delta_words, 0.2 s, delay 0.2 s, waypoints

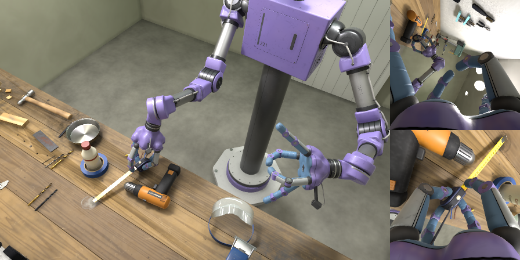R -206 1024 681, -30 90 -31, -72 0 69, 23, tips 0 -23 177, 46 -1 187, 0 19 177, -53 -2 172. L 235 758 495, -100 3 4, -5 -29 -96, 13, tips 0 16 163, 146 0 157, 0 -17 163, -145 0 159. Camera 1070, 1 76 64, 100 -2 0

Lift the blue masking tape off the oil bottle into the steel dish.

R up 1 tipaway 0 open 31t500478501i517500501m500512500r494501505 L right 0 cw 1 tipright 1t500500500i500500500m500500500r499500499
